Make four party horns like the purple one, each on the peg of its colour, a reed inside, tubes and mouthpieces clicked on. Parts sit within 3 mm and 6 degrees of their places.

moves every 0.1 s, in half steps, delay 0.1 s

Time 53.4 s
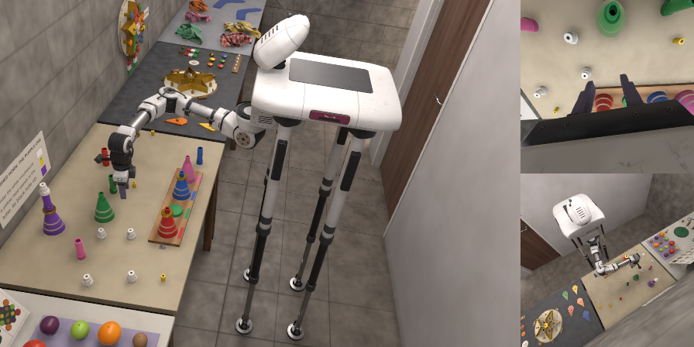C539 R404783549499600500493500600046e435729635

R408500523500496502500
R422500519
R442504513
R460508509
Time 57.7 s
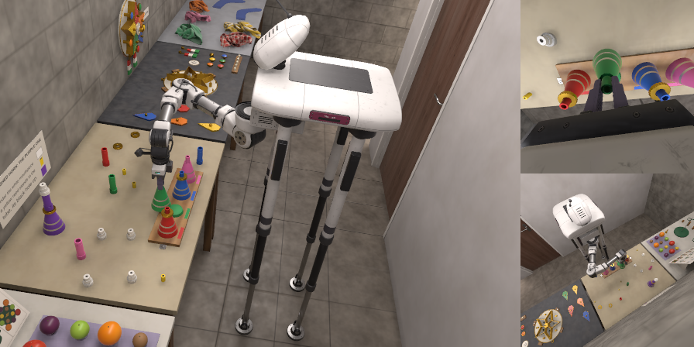C539 R437786565499600500500500600017e446730656

R504504500
hold
hold
hold
R516502498
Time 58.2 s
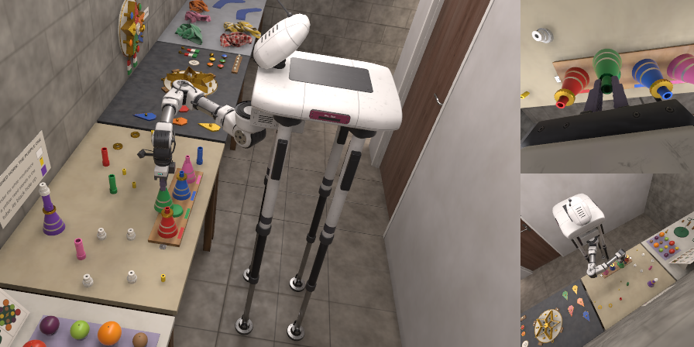C539 R439787565499600500500500600017e445731656

R532504498
R540504501
R540506501
R534508500
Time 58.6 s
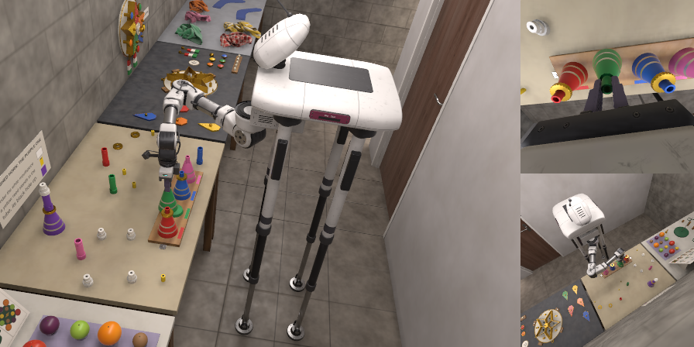C539 R445788565499600500500500600017e445731656

R526512500
R514516500
R506522500
R502520500
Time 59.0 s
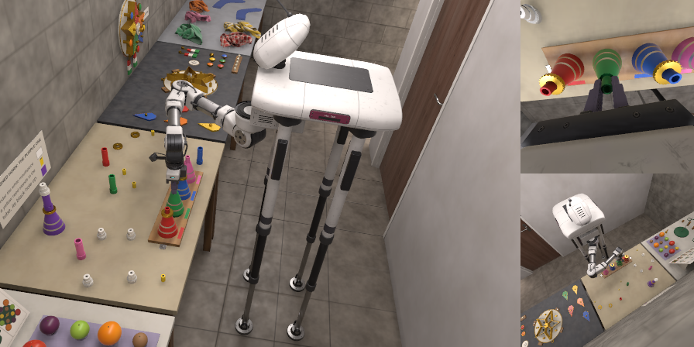C539 R450791565499600500500500600017e445732656

R500516500
hold
hold
hold
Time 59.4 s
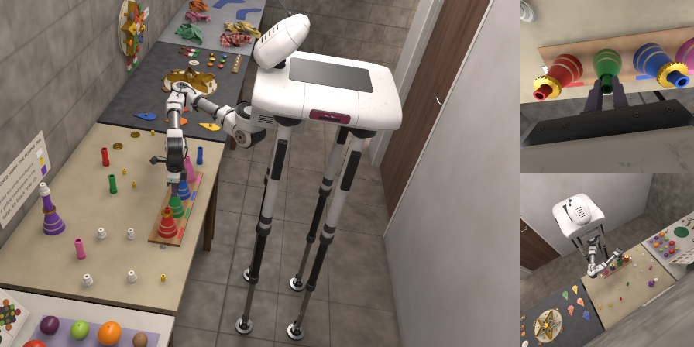C539 R450794565499600500500500600017e445734656

hold
R500502500500500500528
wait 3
R498502500
hold
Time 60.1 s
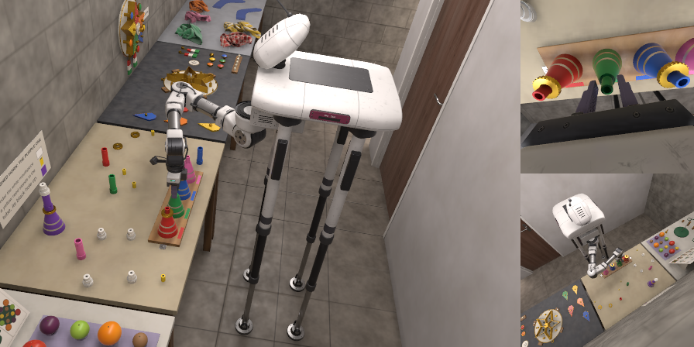C539 R450794565499600500500500600043e445734656

hold
hold
R500474500500500500519
R498452502
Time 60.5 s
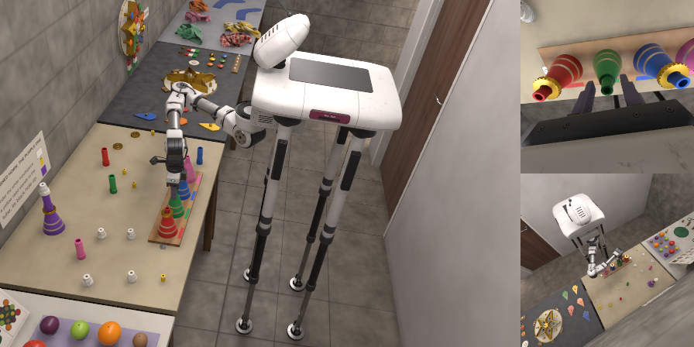C539 R450794565499600500500500600045e445734656

R492452510
R482466524502502500500
R461484549502504500500
R443498569500506500500
